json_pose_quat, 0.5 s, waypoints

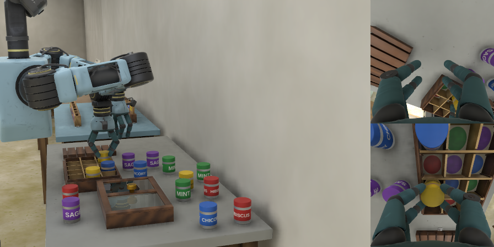R 330 79 77, 0 0 -100, -98 21 0, 25, tips 19 -19 130, 19 22 130, -19 22 130, -19 -20 130. L 438 217 105, 0 0 -100, 31 -95 0, 42, tips 19 30 131, 19 -29 131, -19 -29 131, -19 29 131. Base. Camera -191 -1530 502, 46 87 -19, 88 -47 -1
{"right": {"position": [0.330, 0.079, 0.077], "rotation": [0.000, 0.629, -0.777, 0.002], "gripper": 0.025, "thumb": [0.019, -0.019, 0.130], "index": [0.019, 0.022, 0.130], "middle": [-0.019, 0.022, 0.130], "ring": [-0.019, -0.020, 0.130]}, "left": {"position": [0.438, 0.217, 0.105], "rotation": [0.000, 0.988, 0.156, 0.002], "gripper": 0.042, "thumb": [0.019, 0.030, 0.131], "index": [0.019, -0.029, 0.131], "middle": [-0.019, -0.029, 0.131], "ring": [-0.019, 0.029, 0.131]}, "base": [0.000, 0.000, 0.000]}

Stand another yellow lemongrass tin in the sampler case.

{"right": {"position": [0.329, 0.079, 0.066], "rotation": [-0.001, 0.629, -0.778, -0.002], "gripper": 0.010, "thumb": [0.019, -0.011, 0.128], "index": [0.019, 0.008, 0.126], "middle": [-0.019, 0.008, 0.126], "ring": [-0.019, -0.007, 0.126]}, "left": {"gripper": 0.043, "index": [0.019, -0.030, 0.130], "middle": [-0.019, -0.030, 0.131], "ring": [-0.019, 0.030, 0.131]}}
